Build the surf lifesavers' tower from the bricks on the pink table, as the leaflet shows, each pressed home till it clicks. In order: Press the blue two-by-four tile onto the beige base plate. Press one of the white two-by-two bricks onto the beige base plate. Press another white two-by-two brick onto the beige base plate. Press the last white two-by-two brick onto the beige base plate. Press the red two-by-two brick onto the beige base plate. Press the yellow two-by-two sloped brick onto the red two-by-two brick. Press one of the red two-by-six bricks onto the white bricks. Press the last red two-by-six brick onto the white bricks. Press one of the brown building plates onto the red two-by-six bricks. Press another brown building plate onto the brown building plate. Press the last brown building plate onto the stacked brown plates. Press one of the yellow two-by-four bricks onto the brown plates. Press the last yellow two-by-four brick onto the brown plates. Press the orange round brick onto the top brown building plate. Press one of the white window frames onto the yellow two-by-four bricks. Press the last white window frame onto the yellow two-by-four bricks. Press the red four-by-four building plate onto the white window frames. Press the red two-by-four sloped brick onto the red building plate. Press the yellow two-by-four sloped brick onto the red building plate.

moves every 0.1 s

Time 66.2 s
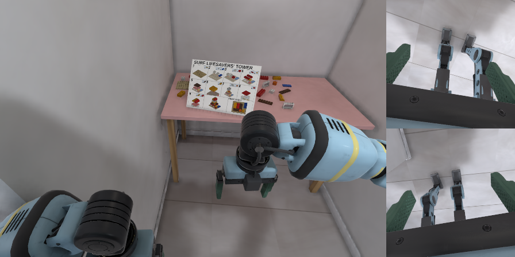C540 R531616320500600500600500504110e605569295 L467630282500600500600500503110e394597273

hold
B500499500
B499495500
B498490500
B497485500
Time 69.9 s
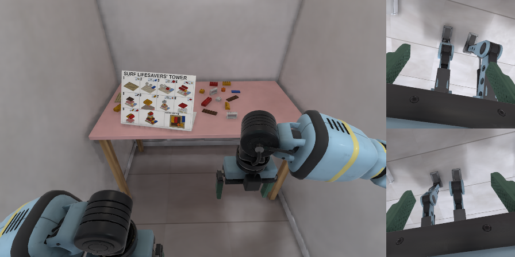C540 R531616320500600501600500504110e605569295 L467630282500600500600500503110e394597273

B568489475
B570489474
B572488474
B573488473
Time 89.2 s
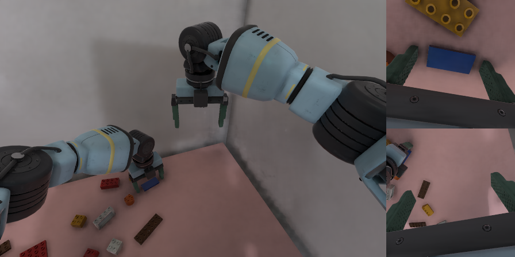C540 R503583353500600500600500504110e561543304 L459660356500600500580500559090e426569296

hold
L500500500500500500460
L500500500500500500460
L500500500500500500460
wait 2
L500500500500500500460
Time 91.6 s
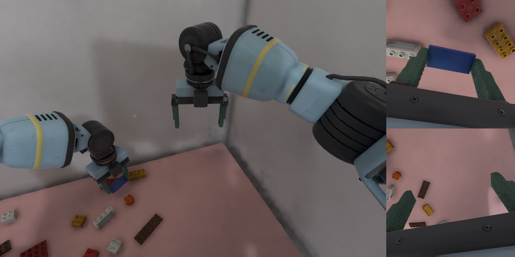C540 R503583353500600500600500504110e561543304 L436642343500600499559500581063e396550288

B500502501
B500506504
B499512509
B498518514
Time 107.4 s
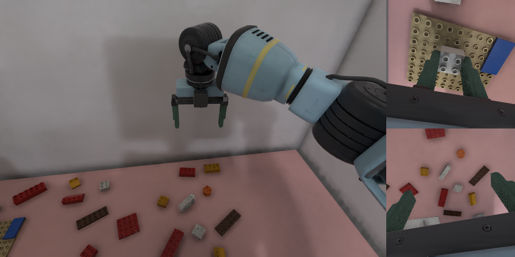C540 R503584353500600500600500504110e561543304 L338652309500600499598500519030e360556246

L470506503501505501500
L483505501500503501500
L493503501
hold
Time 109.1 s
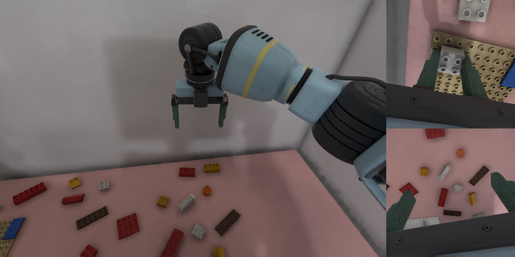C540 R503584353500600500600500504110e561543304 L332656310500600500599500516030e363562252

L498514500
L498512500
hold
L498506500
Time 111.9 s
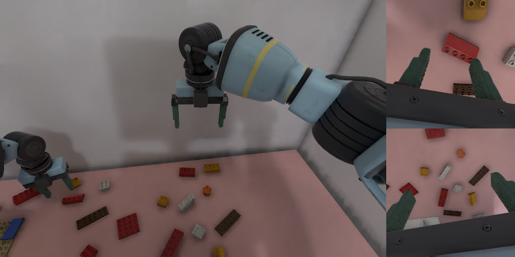C540 R503584353500600500600500504110e561543304 L392646340500600500591500542057e377554274

L551502525500494500500e532502530
L547503524500494500500e533505526
L542506520500495500500e531508522
L530507514500496500500
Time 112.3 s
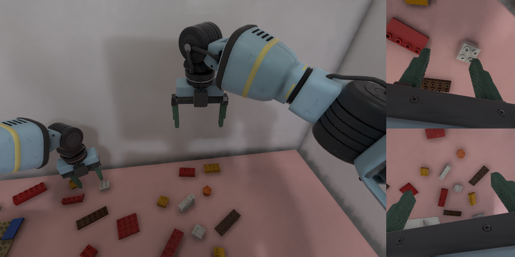C540 R503583353500600500600500504110e561543304 L412647350500600500587500550057e391556285

L519507509
L509502505
hold
hold
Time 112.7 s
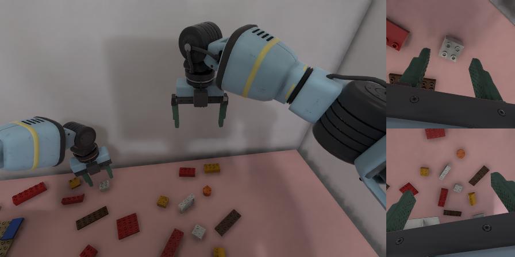C540 R503583353500600500600500504110e561543304 L417649352500600500586500551057e395557287

hold
L499504501501504500500
L500508501501509500500
L500512500500513500500
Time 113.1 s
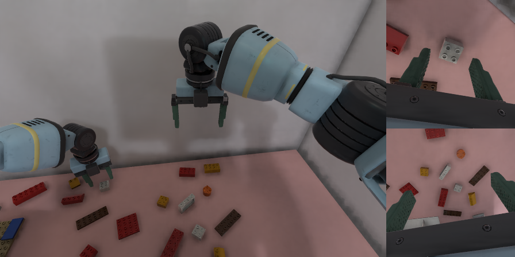C540 R503583353500600500600500504110e561543304 L417650352500600501589500546057e395558287

L500514500500514500500
L500515500500509500500
L500515500
L500511500
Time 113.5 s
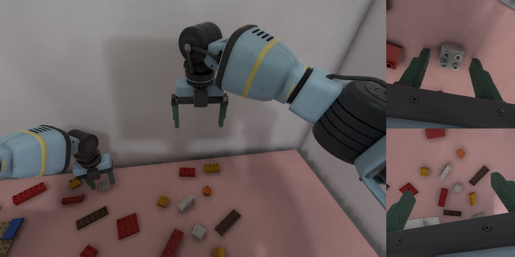C540 R503583353500600500600500504110e561543304 L417656352500600500594500533057e397563288

L499506500
L500502501
hold
hold
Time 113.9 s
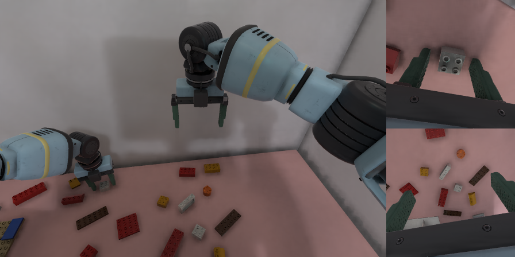C540 R503583353500600500600500504110e561543304 L417658353500600500594500533057e398564288

hold
L500500499500500500460
L500500500500500500460
L500500500500500500460
L500500500500500500464
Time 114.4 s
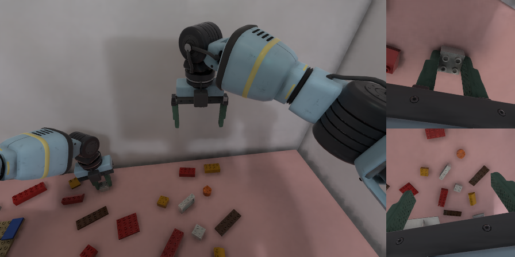C540 R503583353500600500600500504110e561543304 L417658353500600500594500533031e398564288

hold
hold
L500498500
L500495500
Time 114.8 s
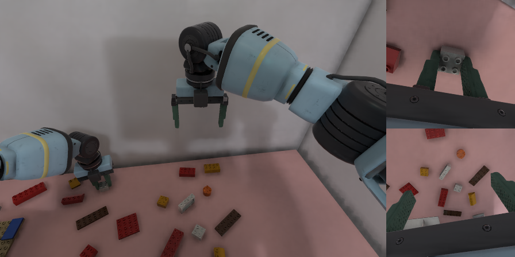C540 R503583353500600500600500504110e561543304 L417657352500600500594500533030e398564288

L496490498
L490484494e487485495
L479482487500501500500e477481489
L467483481500503500500e469482482
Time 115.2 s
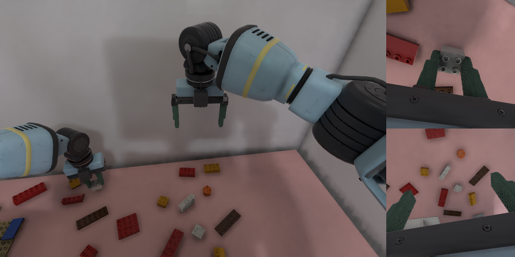C540 R503583353500600500600500504110e561543304 L410651349500600501595500532030e392558285

L456489474499504500500
L449492471499504500500
L446497469499504500500
L445500469500504500500e469495467
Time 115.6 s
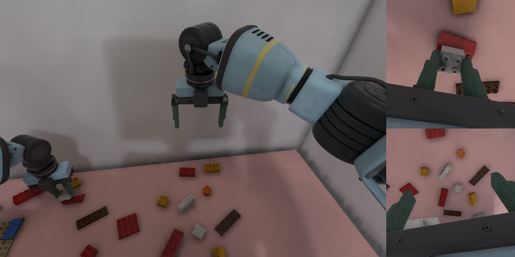C540 R503583353500600500600500504110e561543304 L392648338500600500596500527030e376555273

L446502469500504500500e473496468
L446503469500504501500e476498468
L446505468499504501500e480501470
L446505469499504500500e483503470
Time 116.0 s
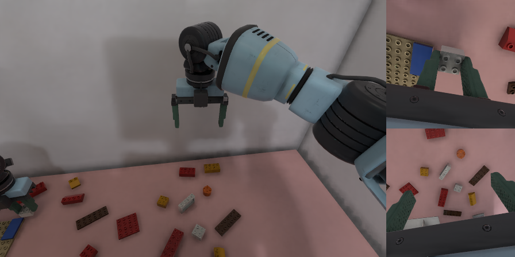C540 R503583353500600500600500504110e561543304 L366649323500600500598501520030e366554259

L449506471500503500500e487502476
L455507475500503500500e491502480
L467506481
L479507487500501501500
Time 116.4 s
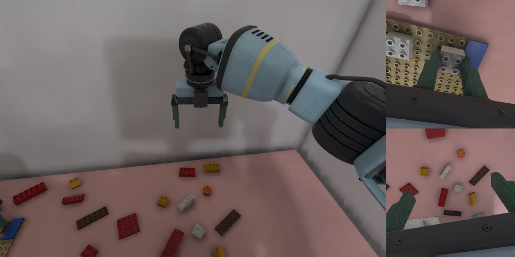C540 R503584353500600500600500504110e561543304 L349653313500600499599500517030e362555250

L490504495500501501500
hold
hold
hold
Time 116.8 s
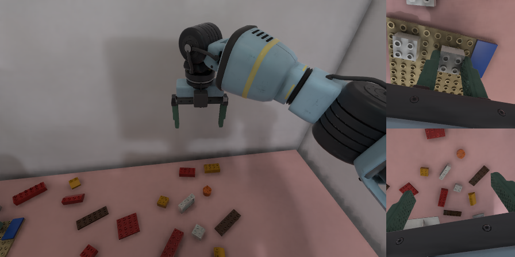C540 R503584353500600500600500504110e561543304 L347653312499600499599501516030e361556250

L500505500
L500509500
L501507500500499499500
L502501500
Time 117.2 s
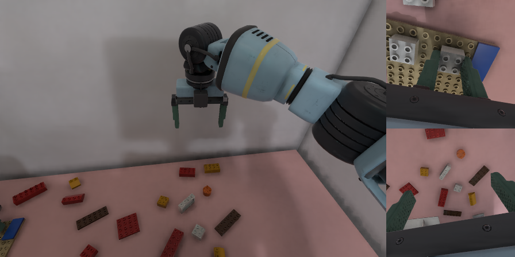C540 R503584353500600500600500504110e561543304 L347656313500600499599500517030e362557251

L500500501500500500500
L498500502
L498500499
L500500497
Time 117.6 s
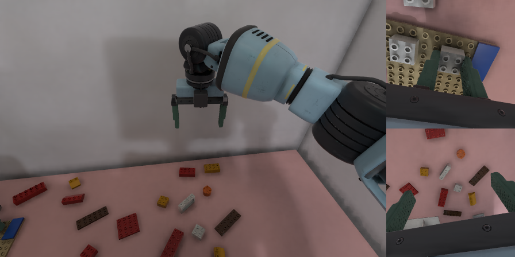C540 R503584353500600500600500504110e561543304 L347656312500600499599500517030e362557251

L501500498
L503501501
L502507502
L501513501
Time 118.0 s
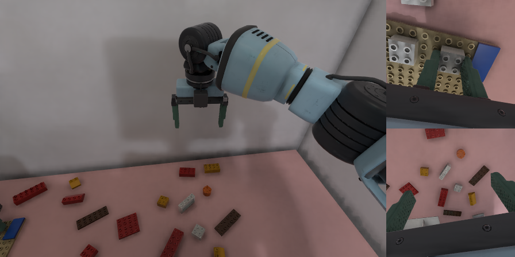C540 R503583353500600500600500504110e561543304 L347657313500600499599500517031e362558251

L501513500
L501510500
L501506500
L501501500
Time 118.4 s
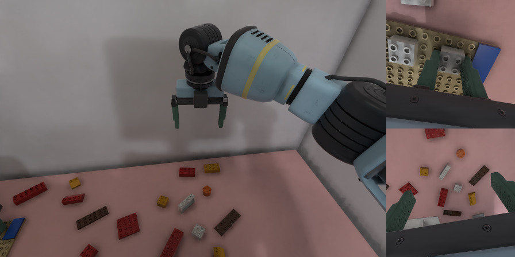C540 R503584353500600500600500504110e561544304 L347657313500600500599501517030e362558251

hold
L501500500
hold
hold
L500500500500500500527
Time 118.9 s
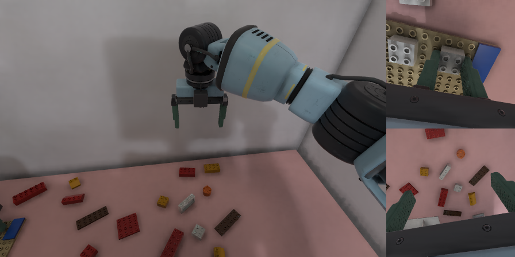C540 R503583353500600500600500504110e561543304 L348657313500600499599500517030e362558251

hold
hold
hold
hold
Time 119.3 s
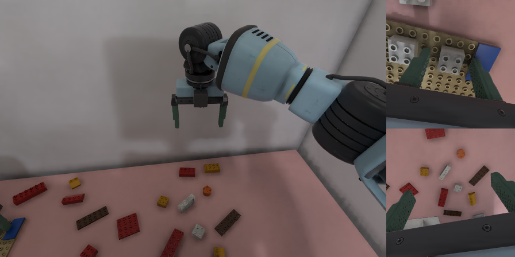C540 R503583353500600500600500504110e561543304 L348657313500600499599500516057e362558251

R496500500 L500497500
R492500501 L500492500
R487500501 L502484500
R485500501 L507479500500501499500
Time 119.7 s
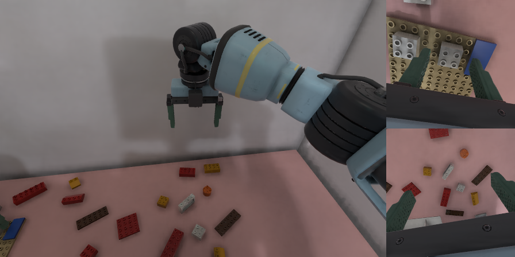C540 R499584354500600500600500504110e558543303 L348652313500600500599500516057e361556249

R486500501 L518479500500502499500
R491500501 L531482499500504500500e496488493
R496500500 L545488500500506500500
L556493500500507500500
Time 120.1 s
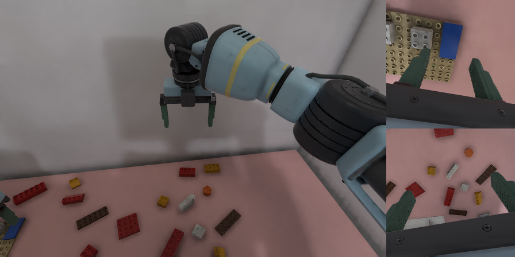C540 R496583354500600500600500504110e553543303 L363645312500600500600500510057e359552246

R500500500 L562498500499507500500
L563500500500507500500e506497515
L563502499500508499500e508497519
L563501500500508499500e510499522
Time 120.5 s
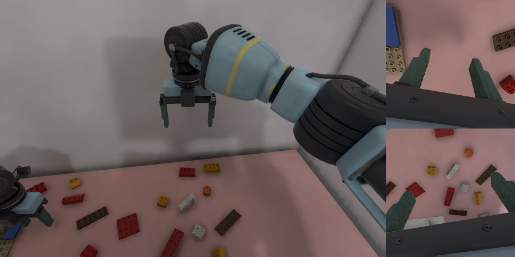C540 R496583354500600500600500504110e553542303 L387645312500600500600500500057e361550251

L563501500500507500500e514500527
L563501500500507500500e517500530
L563501500500508499500e521501533
L563502499499508499500e524503534
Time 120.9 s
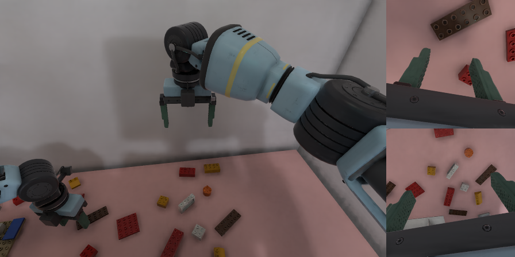C540 R496583354500600500600500504110e553542303 L417645312500600500599500487057e369550263

L562500500500508500500e528503535
L563501499500508500500e533504536
L563501500500508500500e536505535
L563501500500507499500e539505533
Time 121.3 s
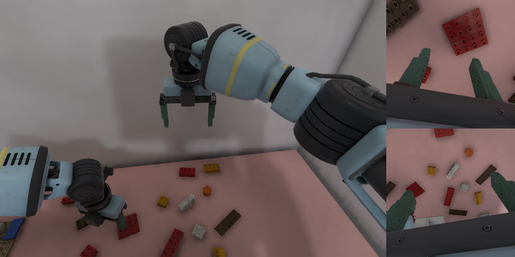C540 R496583354500600500600500504110e553542303 L444646312499600500597500476057e383552279

L562502499500507499500e543506531
L562500500500508500500e546506529
L563501499500508500500e550508526
L563501499500508500500e551509522
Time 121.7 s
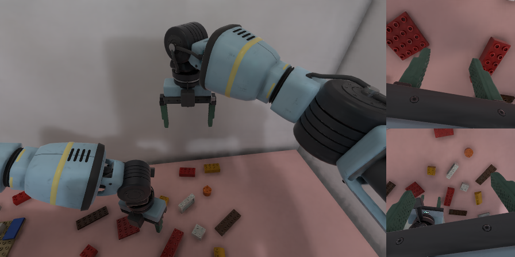C540 R496583354500600500600500504110e553543303 L471646312500600500594500465057e402555292

L563500500501507499500e553508518
L562503499500507500500e554510515
L557504500500507500500e551510510
L549505500500506499500e545510505
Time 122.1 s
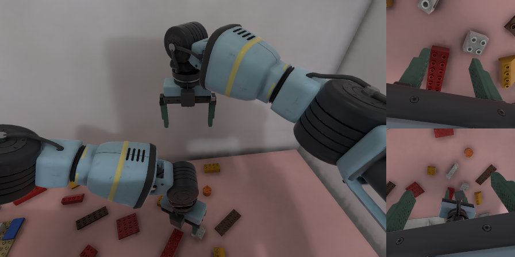C540 R496583354500600500600500504110e553542303 L496647311499600500590500455057e425559298

L536505500501505499500
L522506499
L510504500500501500500
hold
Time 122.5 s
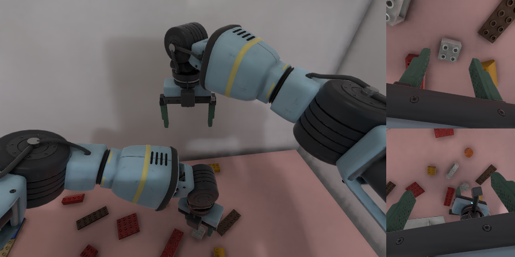C540 R496583354500600500600500504110e553543303 L505649311500600500588500452057e436562298

hold
hold
L499505500500502500500
L498510500500504500500
L498516500
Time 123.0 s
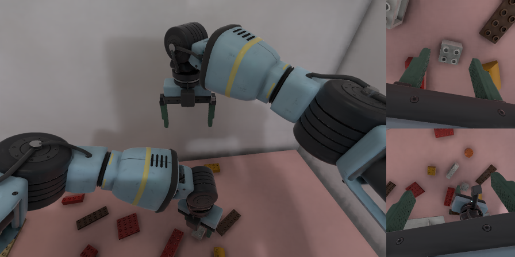C540 R496583354500600500600500504110e553542303 L504652312500600500586500449057e436563298

L499518501
L500516500499501500500
L500510500
L500505500
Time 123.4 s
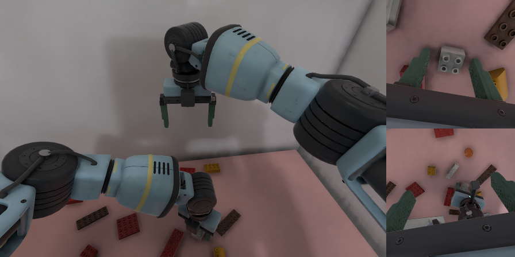C540 R496583354500600500600500504110e553542303 L504658312500600499586500448057e437568297

hold
hold
L500500500501500500460
L500500500501500500460
L499500500500500500460
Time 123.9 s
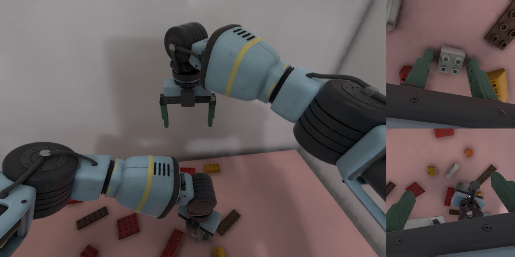C540 R496583354500600500600500504110e553542303 L504658312500600500586500448042e437568297

L499500500500500500460
L500500500500500500469
hold
L500499500
L500496500
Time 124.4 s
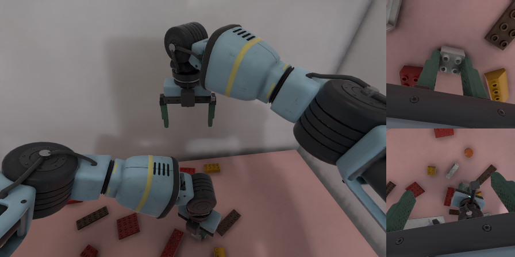C540 R496583354500600500600500504110e553543303 L504658311500600500586500448030e437568297

L499492501
L496486501500499500500e494488503
L491480501e488483503
L478478501499497500500e476482502
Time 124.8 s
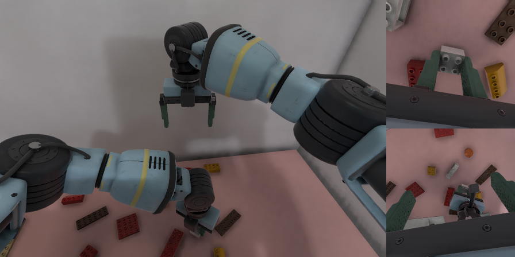C540 R496583354500600500600500504110e553542303 L503653312500600500586500449030e434563298

L464480503499496500500e463483499
L450488503500494500500e453487495
L442493504500493500500e448489490
L437498503500493500500e446491485
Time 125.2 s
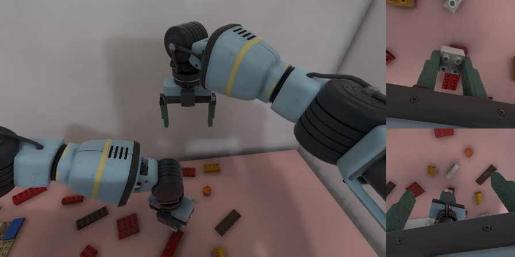C540 R496583354500600500600500504110e553542303 L483646313500600500590500456030e415557296

L436499502500493500500e447492481
L436501500499493500500e450493478
L437500500499493500500e452493474
L436500499500492501500e454493471
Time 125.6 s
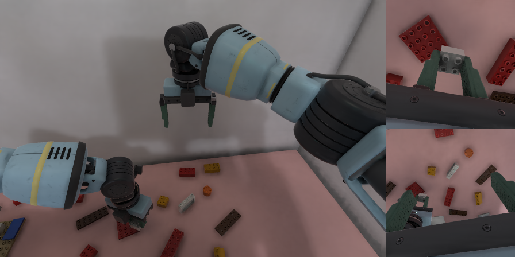C540 R496583354500600500600500504110e553542303 L455646313501600499594499466030e393554286

L436500498500492501500e457494468
L437501496500493500500e461497466
L437499497500493500500e463495463
L437500495500493501500e467496463
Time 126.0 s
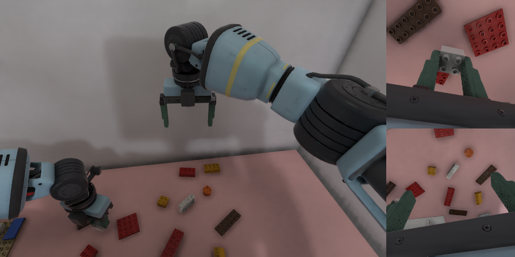C540 R496583354500600500600500504110e553543303 L428646312501600499597499477030e375552272

L437500494500492501500e470497462
L438500493500492500500e474498462
L437500492500493500500e478498463
L437500490500493500500
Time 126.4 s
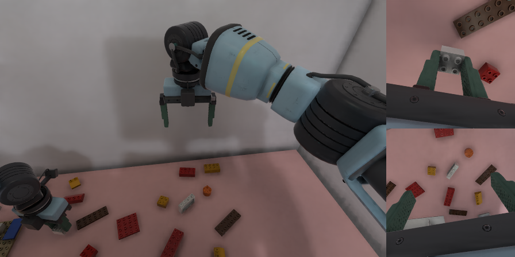C540 R496583354500600500600500504110e553542303 L401646309501600500599499488030e364550255

L437500489500492500500
L437500489500492501500
L438500488500493501500
L438500487500493500500
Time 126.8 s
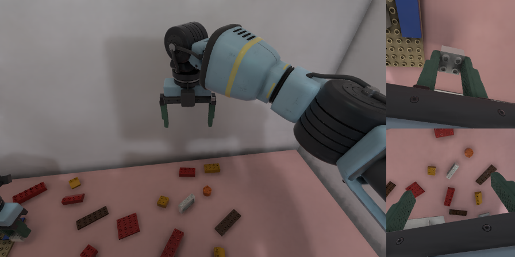C540 R496583354500600500600500504110e553542303 L374646305500600500600500499030e358551240

L438501485500492500500
L439504485500492501500
L440509484500493501500
L448513486500494500500
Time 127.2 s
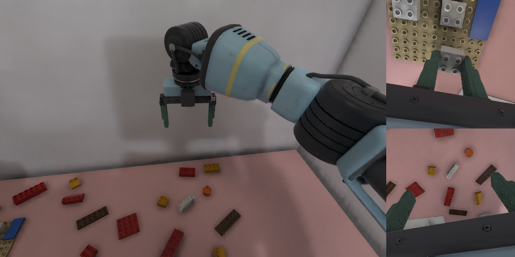C540 R496583354500600500600500504110e553542303 L348648298501600500600499510030e356553233

L457516488500495500500
L471514492500497501500
L483510495500498501500
hold
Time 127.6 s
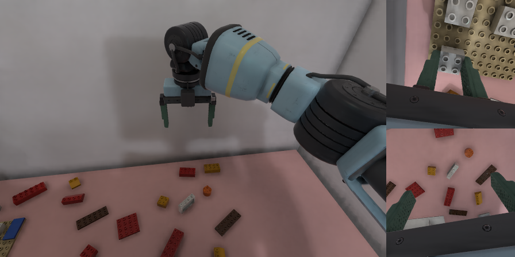C540 R496583354500600500600500504110e553542303 L335653294501600499599500515030e356555234

L498501500
L500500500
hold
hold
hold
